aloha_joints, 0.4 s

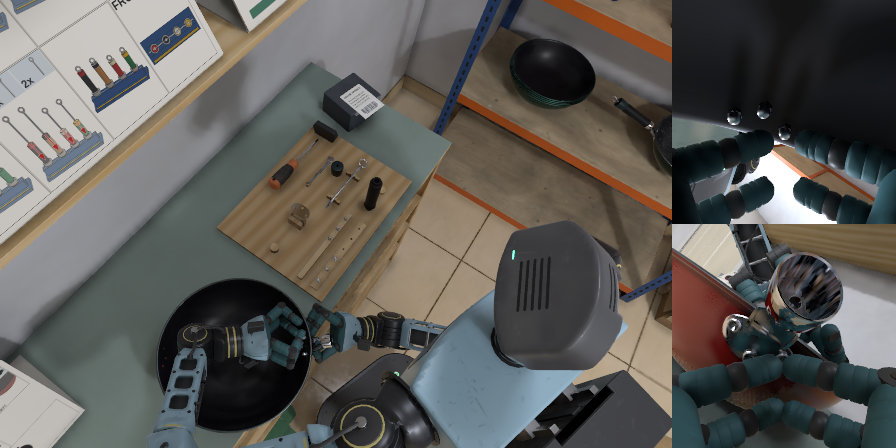R joints -22 -7 -35 88 125 -43 -92, 311 176 65, 44 84 32, 60 -54 59, 0, tips 19 -8 108, 19 7 108, -19 6 110, -19 -7 113. L joints 63 71 -99 100 -21 77 -11, 300 171 98, -42 -89 -17, 87 -35 -34, 12, tips 19 14 109, 19 -14 109, -19 -14 109, -19 14 109. Torso joints 726. Base. Camera 105 348 1090, 32 -34 -88, -60 -80 9
[1.094, 1.245, -1.735, 1.751, -0.359, 1.339, -0.199, 0.10, 0.019, 0.014, 0.109, 0.019, -0.014, 0.109, -0.019, -0.014, 0.109, -0.019, 0.014, 0.109, -0.383, -0.118, -0.612, 1.531, 2.180, -0.757, -1.598, 0.00, 0.019, -0.008, 0.108, 0.019, 0.007, 0.108, -0.019, 0.006, 0.110, -0.019, -0.007, 0.113, 0.726, 0.000, 0.000, 0.000]

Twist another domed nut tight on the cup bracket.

[1.260, 1.389, -1.901, 1.933, -0.415, 1.025, 0.831, 0.11, 0.019, 0.014, 0.109, 0.019, -0.014, 0.109, -0.019, -0.014, 0.109, -0.019, 0.014, 0.109, -0.384, -0.118, -0.613, 1.534, 2.179, -0.754, -1.596, 0.00, 0.019, -0.006, 0.107, 0.019, 0.002, 0.105, -0.019, 0.004, 0.109, -0.019, -0.005, 0.112, 0.726, 0.000, 0.000, 0.000]
